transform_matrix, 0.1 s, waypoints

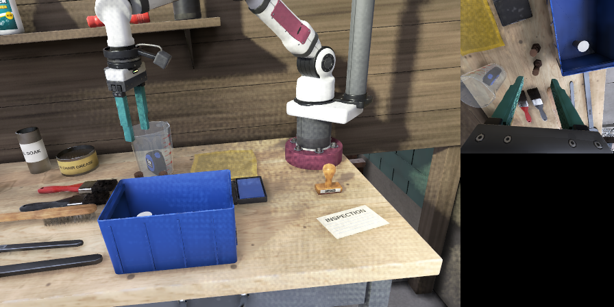R 479 -164 214, -4 -10 -99, 91 42 -8, 51. Camera 811 430 426, -66 -64 -40, -67 74 -8
matrix: -0.423 0.906 -0.036 0.479 0.903 0.417 -0.104 -0.164 -0.079 -0.076 -0.994 0.214; gripper: 0.051

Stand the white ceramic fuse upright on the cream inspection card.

matrix: -0.504 0.864 -0.002 0.499 0.861 0.502 -0.079 -0.139 -0.067 -0.042 -0.997 0.213; gripper: 0.055
